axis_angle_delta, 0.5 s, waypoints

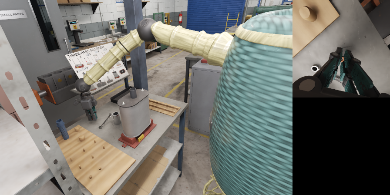R 886 -228 39, -1 1 -100, 31 -95 -1, 8. Base. Camera 240 414 627, 33 -81 -49, -94 -33 -7

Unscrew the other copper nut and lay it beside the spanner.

position: 0.0 0.0 -2.4; rotation: -0.06 -0.10 -0.99 3.1; gripper: 0.0
base: 0.0 0.0 0.0
